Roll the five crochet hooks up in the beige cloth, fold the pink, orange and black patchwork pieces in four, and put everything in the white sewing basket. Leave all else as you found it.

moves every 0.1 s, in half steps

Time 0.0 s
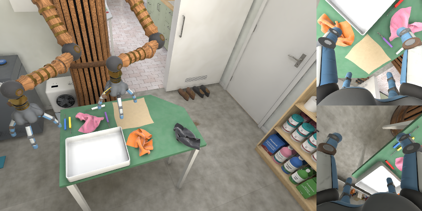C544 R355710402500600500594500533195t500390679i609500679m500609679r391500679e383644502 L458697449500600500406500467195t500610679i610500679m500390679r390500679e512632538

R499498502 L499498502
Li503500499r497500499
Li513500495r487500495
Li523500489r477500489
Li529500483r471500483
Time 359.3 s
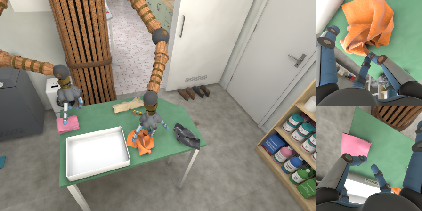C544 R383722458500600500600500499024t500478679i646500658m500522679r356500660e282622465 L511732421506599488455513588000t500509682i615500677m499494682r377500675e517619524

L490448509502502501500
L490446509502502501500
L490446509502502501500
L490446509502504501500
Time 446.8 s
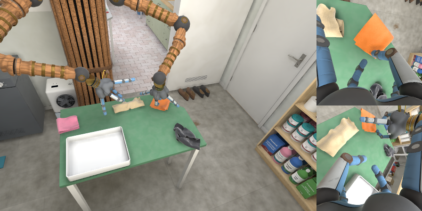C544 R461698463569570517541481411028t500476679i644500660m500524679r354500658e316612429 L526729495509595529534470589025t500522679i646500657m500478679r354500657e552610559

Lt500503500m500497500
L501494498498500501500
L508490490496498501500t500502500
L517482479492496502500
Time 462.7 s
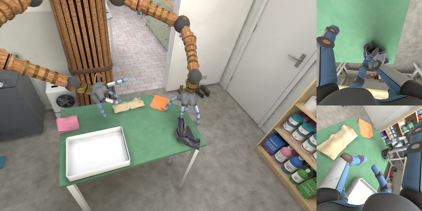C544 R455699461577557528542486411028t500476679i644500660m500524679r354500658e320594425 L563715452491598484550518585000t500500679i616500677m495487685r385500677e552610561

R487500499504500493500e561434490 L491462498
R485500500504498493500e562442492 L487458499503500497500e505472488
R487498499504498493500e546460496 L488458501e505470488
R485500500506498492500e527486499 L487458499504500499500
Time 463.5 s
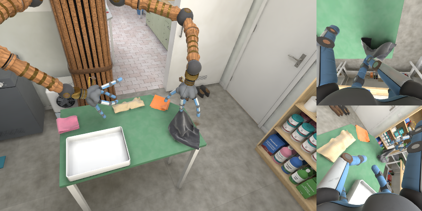C544 R450699460583545534543489410028t500476679i644500660m500524679r354500658e328585424 L559698451494599488550513586000t500500679i616500677m495487684r385500677e555598560

R485500498506498492500e498510501 L487458499504500499500
R487502497506498492500e496516501 L485460500
R487500499506498490500e494520502 L487458499502500499500
R487500499504498491500e494518502 L487456499504500499500
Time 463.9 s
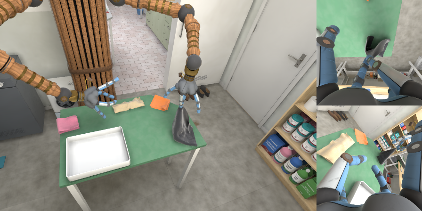C544 R448699460585538537544490411028t500476679i644500660m500524679r354500658e325589424 L556690451495599490550511586000t500500679i616500677m495487684r385500677e556592560

R487500497506498492500e490522503 L487458499
R487500497506498492500e488522503 L487458499503500497500
R487500497506498490500e495526503 L485458500
R487502499506498490500e495526503 L485458498502500499500
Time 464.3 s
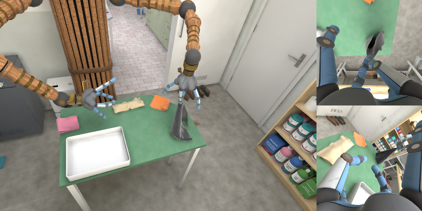C544 R446699459586530540545491411028t500476679i644500660m500524679r354500658e322593425 L554681451496600492550509586000t500500679i616500677m495487684r385500677e556586559

R485500500506498492500e493526504 L485458500504500499500
R487500497504498493500e489526505 L478462502
R487500499504498493500e489524505 L471464506
R487502499504498493500e493528506 L465466509502500499500
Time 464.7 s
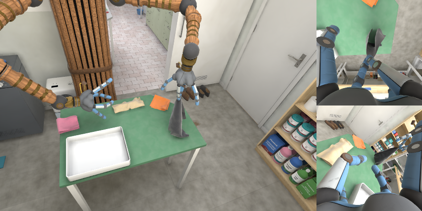C544 R443699458587524543546492411028t500476679i644500660m500524679r354500658e318599426 L549673451497600494550507586000t500499679i616500677m495487684r385500677e556581558

R489500499506498492500e493526506 L461466508
R491500498507498494500e493526506 L459466509501500498500
R491502498505498495500e495526505 L457468510504500499500
R490500501504498493500e493524506 L457468510
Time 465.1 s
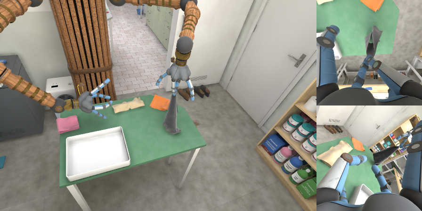C544 R442699458587519545547494412028t500476679i644500660m500524679r354500658e315604427 L542667453498600495550505586000t500499679i616500677m495487684r385500677e556576558

R489502499504500493500e491524506 L457468510502500499500
R489502499505500495500e492528508 L458468511
R490502501505498495500e492526508 L457468510502502499500
R489500499504498493500e494530510 L459468509504500499500
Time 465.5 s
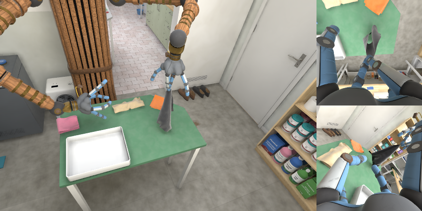C544 R440700457588513546547495412028t500476679i644500660m500524679r354500658e312609429 L532660455499600497550504586000t500499679i616500677m495487684r385500677e556571558

R489500499504498493500e494530510 L457470510
R491500498506498492500e494528510 L457468510502500499500
R491502498505498495500e496528509 L461470510
L475480507
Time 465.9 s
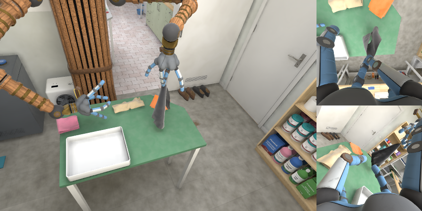C544 R438700457587507548548496413028t500476679i644500660m500524679r354500658e310615431 L524654456500600498550502587000t500499679i616500677m495487684r385500677e555566557

hold
hold
hold
hold
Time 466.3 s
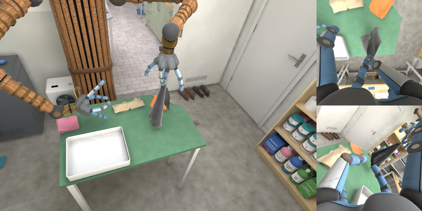C544 R439700457587507548548496413028t500476679i644500660m500524679r354500658e310615431 L524654456499600498550502587000t500499679i616500677m495487684r385500677e555566557

hold
hold
hold
hold
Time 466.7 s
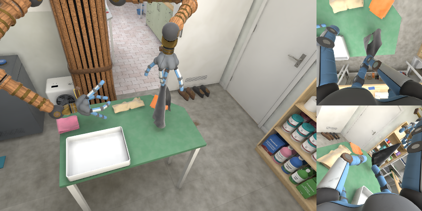C544 R439700457587507548548496413028t500476679i644500660m500524679r354500658e310615431 L524653456499600498550502586000t500499679i616500677m495487684r385500677e555566557

R494500502503500495500 L481484505501500498500
R490500501504498493500e496528509 L463472508
R487502499505498495500e493530512 L455468510502500499500
R489500497505498495500e495528512 L455472510502500499500
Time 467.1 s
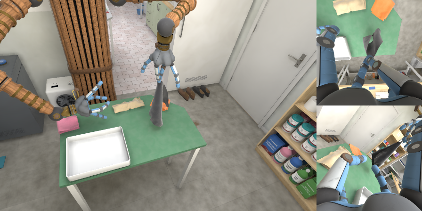C544 R437700456587502549549496413028t500476679i644500660m500524679r354500658e308619433 L517648458500600499550501587000t500499679i616500677m495487684r385500677e554563556

R494500500505498495500e497526511 L456478512
R496502501 L456484512
R496498501501500498500e496518509 L456486512
R496498501501500498500e492518510 L454488513
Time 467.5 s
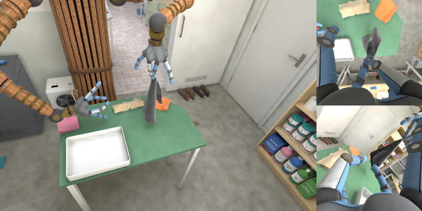C544 R437700456587499550550497413028t500476679i644500660m500524679r354500658e307623435 L508645460501600499550500587000t500499679i616500677m495487684r385500677e553560554

R494500502503500497500e494520510 L454490513
R494500500e496520509 L454490513
R496500499501498498500e497520511 L454490513
R496500501501498498500e500518508 L454490513
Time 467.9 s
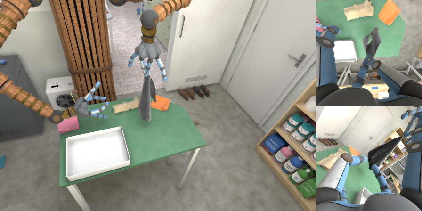C544 R436701456586497551550498414028t500476679i644500660m500524679r354500658e304627437 L498644462501600499550500587000t500499679i616500677m495487684r385500677e553558552

R496500501e502512506 L454490513
R496498501502500499500 L456490512
R496498501504498499500 L454490513
R496500501 L454490514
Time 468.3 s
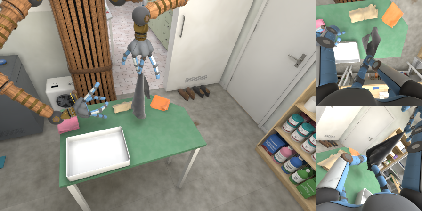C544 R435701456586495551551499414028t500476679i644500660m500524679r354500658e304629438 L488642465501600499550501587000t500499679i616500677m495487684r385500677e551557548

R496500501501500498500 L456490514
R494500502501500498500 L456490512e489490474
R496500501501498498500 L454490513
R496498499501498498500e502516508 L454490513
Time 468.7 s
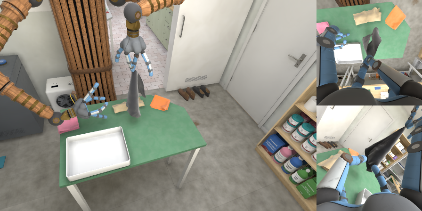C544 R435701456585493552552499414028t500476679i644500660m500524679r354500658e305630438 L480640467501600499550501587000t500499679i616500677m495487684r385500677e549554544

R496498501e495520514 L458490513
R496500501502500499500e497518511 L462490512
L470492510
R498498501501500498500 L481496507
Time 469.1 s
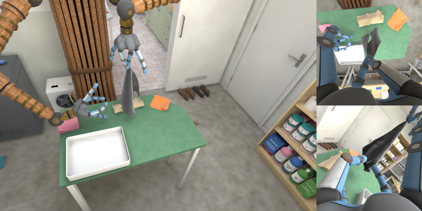C544 R434701456585492552552500415028t500476679i644500660m500524679r354500658e303633441 L472638469501600499550500587000t500499679i616500677m495487684r385500677e548552540

R498498501 L490498503
R499500502500500500500
hold
hold
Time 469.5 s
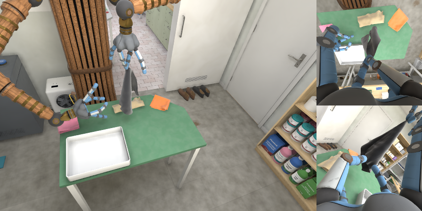C544 R434701456585491552552500415028t500476679i644500660m500524679r354500658e303633441 L471638469500600499550500587000t500499679i616500677m495487684r385500677e547552539

hold
hold
hold
hold
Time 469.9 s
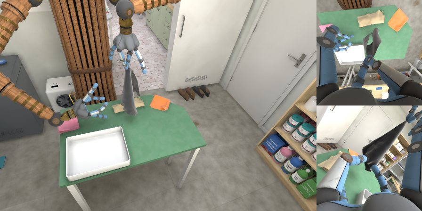C544 R434701456585491552552500415028t500476679i644500660m500524679r354500658e303633441 L471638469500600499550501587000t500499679i616500677m495487684r385500677e547553539

hold
hold
hold
hold
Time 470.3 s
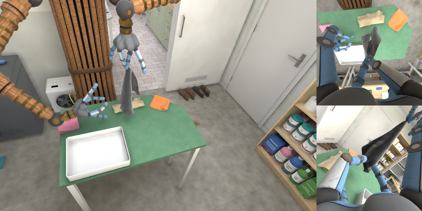C544 R434701456585491552552500415028t500476679i644500660m500524679r354500658e303633441 L471638469500600499550501587000t500499679i616500677m495487684r385500677e547553539

hold
hold
hold
hold
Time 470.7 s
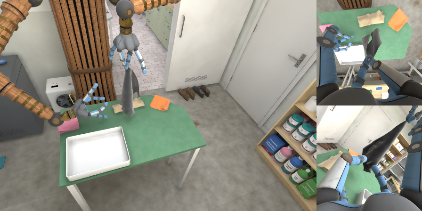C544 R434701456585491552552500415028t500476679i644500660m500524679r354500658e303633441 L471638469500600499550500587000t500499679i616500677m495487684r385500677e547553539

hold
hold
hold
hold
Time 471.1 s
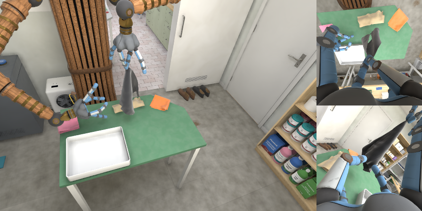C544 R434701456585491552552500415028t500476679i644500660m500524679r354500658e303633441 L471638469500600499550501587000t500499679i616500677m495487684r385500677e547553539

hold
hold
hold
hold
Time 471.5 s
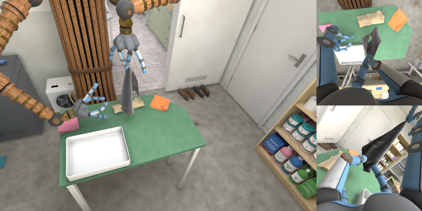C544 R434701456585491552552500415028t500476679i644500660m500524679r354500658e303633441 L471638469500600499550500587000t500499679i616500677m495487684r385500677e547553539

hold
hold
hold
hold
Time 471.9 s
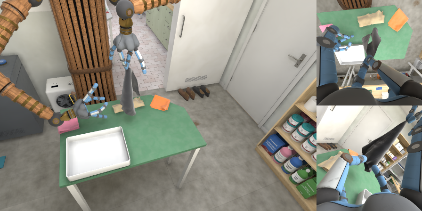C544 R434701456585491552552500415028t500476679i644500660m500524679r354500658e303633441 L471638469500600499550500587000t500499679i616500677m495487684r385500677e547553539

hold
hold
hold
hold
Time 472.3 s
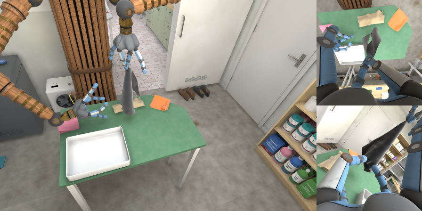C544 R434701456585491552552500415028t500476679i644500660m500524679r354500658e303633441 L471638469500600499550501587000t500499679i616500677m495487684r385500677e547553539

hold
hold
hold
hold
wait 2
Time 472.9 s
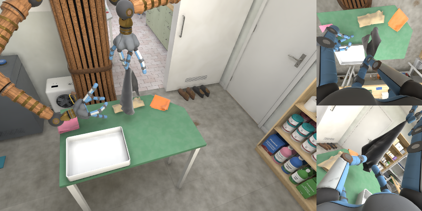C544 R434701456585491552552500415028t500476679i644500660m500524679r354500658e303633441 L471638469500600499550500587000t500499679i616500677m495487684r385500677e547553539

L499498502500502500500
R500496500 L497498505500506500500
L497498505500510500500
R500496500 L497498505500514500500
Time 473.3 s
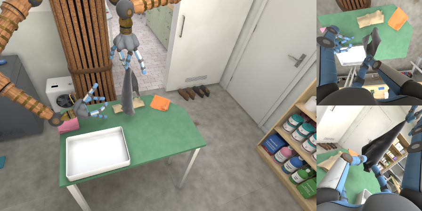C544 R434701455585491552552500415028t500476679i644500660m500524679r354500658e303633441 L471638469500600499555500584000t500499679i616500677m495487684r385500677e548553539

R501496498 L498496507500518500500
R501496498 L496496507500522500500
R501494498 L496496507499526498500
R503494497 L496498509499528498500e499502496
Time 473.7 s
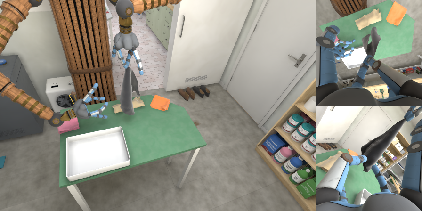C544 R435700454585491552552500415028t500476679i644500660m500524679r354500658e304633440 L471638470501600499569500572000t500500679i616500677m495487684r385500677e548554539

R503494495 L496498509502528499500e499500496
R501494496 L496496509502528499500
R501494496 L496496507500528500500
R503494497 L496498509500528500500
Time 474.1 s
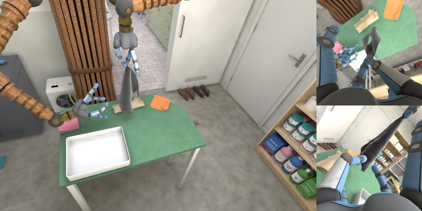C544 R436699453585491552552500415028t500476679i644500660m500524679r354500658e305632440 L470637472500600500583500556000t500500679i616500677m495487684r385500677e548555540

R503494497 L496498509500528500500
R503494495 L496496509500528500500
R501494496 L494496510500528500500
R501494498 L494496510500530500500e499504498
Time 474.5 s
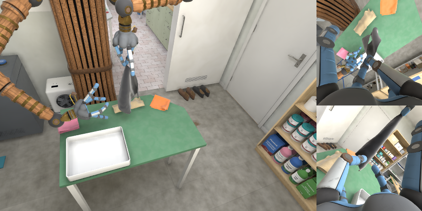C544 R437698452585491552552500415028t500476679i644500660m500524679r354500658e305631439 L470637474500600500593500537000t500500679i616500677m495487684r385500677e549557540

R501494498 L496496507500530500500
R503494495 L496496507500528500500
R503494495 L496498509500528500500
R503494497 L496498509499528498500
